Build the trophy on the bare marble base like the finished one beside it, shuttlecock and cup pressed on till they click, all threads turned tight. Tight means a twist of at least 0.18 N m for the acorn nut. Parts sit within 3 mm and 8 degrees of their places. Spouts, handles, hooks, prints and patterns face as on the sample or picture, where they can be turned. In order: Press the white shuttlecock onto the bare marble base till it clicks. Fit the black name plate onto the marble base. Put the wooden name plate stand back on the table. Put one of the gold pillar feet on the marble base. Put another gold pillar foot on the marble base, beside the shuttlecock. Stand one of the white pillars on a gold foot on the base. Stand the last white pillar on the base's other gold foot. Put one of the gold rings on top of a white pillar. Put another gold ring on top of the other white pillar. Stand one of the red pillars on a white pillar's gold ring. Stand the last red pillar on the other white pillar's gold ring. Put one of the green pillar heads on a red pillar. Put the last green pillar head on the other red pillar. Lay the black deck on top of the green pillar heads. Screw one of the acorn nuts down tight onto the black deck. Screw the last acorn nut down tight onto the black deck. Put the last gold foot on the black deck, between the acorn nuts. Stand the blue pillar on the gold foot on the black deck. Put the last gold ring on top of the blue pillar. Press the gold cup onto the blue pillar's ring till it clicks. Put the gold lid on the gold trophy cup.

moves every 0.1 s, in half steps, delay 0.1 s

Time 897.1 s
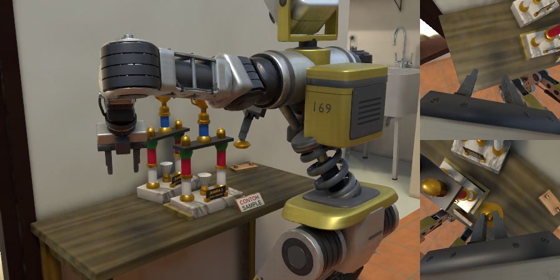C514 R525584613469595500498500600015e611529635 L447583518490591541597500523050e470514429

R477398486e469450503
R475398482
R472400477
R468402475
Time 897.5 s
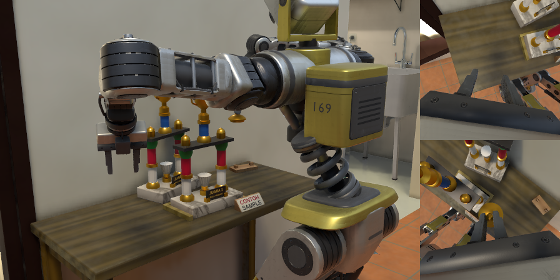C514 R520562610469595500498500600015e604519635 L447583518490591541597500523050e470514429

R466406471
R459412464
R453422454
R447442443e429450475
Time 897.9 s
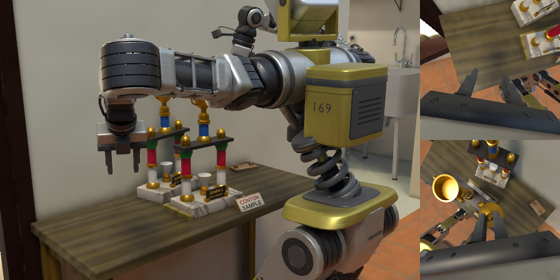C514 R514544605469595500498500600015e592509634 L447583518490591541597500523050e470514429

R441462438
R440484436
R447502439
R461516456
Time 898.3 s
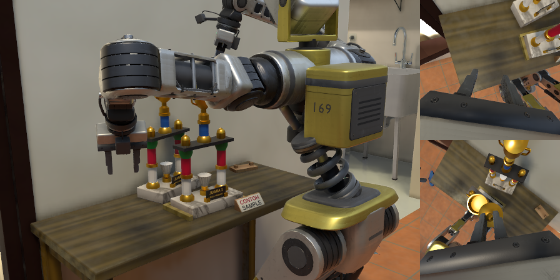C514 R501532591470595500498500600015e576500628 L447583518490591541597500523050e470514429

R477520474
R489514490
R498506497
hold
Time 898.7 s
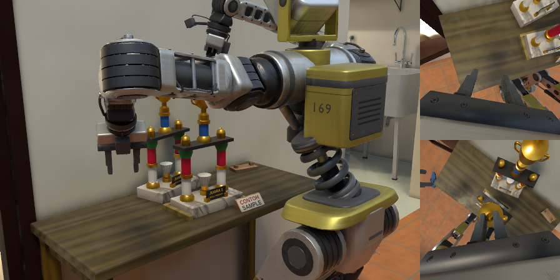C514 R495536584469595500498500600015e569500625 L447583518490591541597500523050e470514429

hold
R501506502
R500510500
R500514500
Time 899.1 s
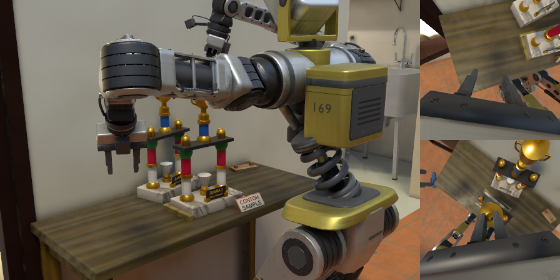C514 R495536584469595500498500600015e569501626 L447583518490591541597500523050e470514429

R500514500
R500512500
R500508500
R500506500
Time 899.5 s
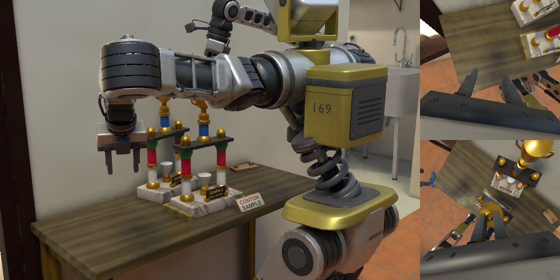C514 R495539584469595500498500600015e569502626 L447583518490591541597500523050e470514429

R500504500498500501515
hold
hold
hold
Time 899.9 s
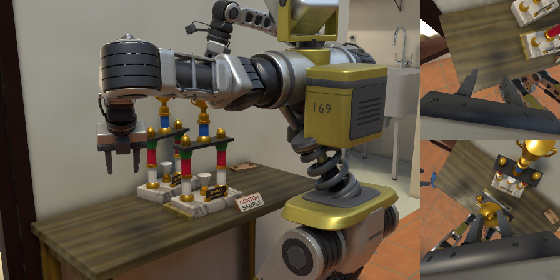C514 R495540584469595499498501600030e569503627 L447583518490591541597500523050e470514429

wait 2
R505484501
R513468502
R524460502e521474499
R534462503e529476501
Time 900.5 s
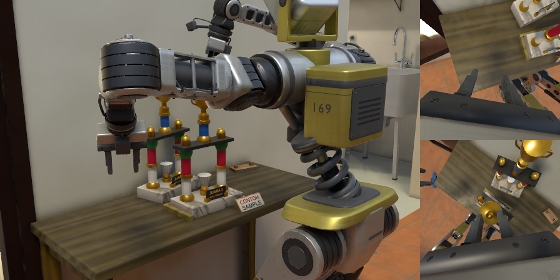C514 R496537585469595499498501600030e570501626 L447583518490591541597500523050e470514429

R548478506
R558498507500500500540
R576506510
R591506511
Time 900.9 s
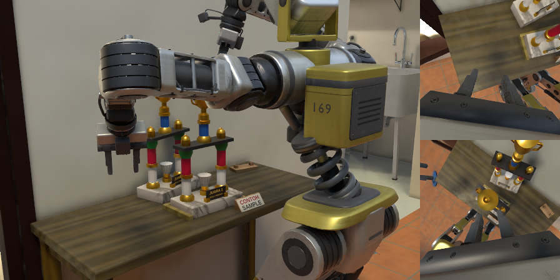C514 R506532585469595499498500600038e578499628 L447583518491591541597500523050e470514429

R600504510
R600500510
R593502511
R583504510
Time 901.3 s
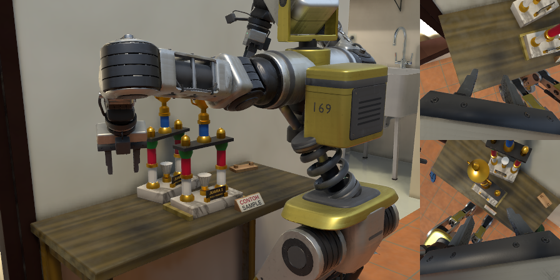C514 R526533587468595499499500600070e596503632 L447583518491591541597500523050e470514429

R564506506
R544504504
R521502504
R505502501
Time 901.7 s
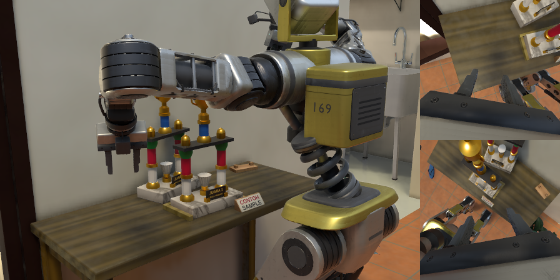C514 R540534589468595499498500600070e610506632 L447583518490591541597500523050e470514429

Re501492497
hold
hold
hold
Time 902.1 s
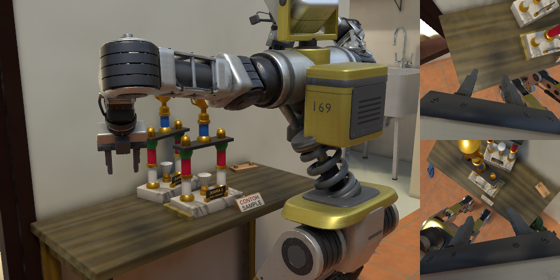C514 R541534589469595499498500600070e612506632 L447583518490591541597500523050e470513429

hold
hold
hold
hold
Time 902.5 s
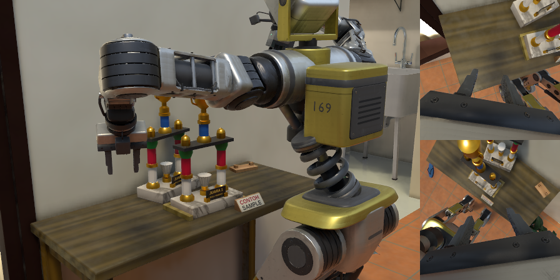C514 R541534589469595499498500600070e612506632 L447583518490591541597500523050e470513429

hold
hold
hold
hold
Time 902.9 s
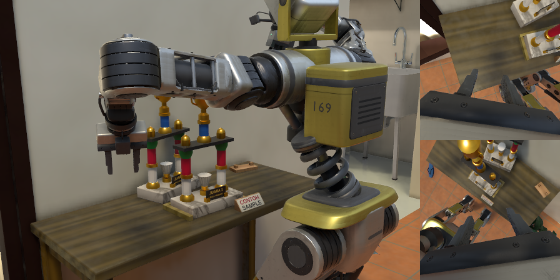C514 R541534589469595499499500600070e612506632 L447583518490591541597500523050e470513429

done
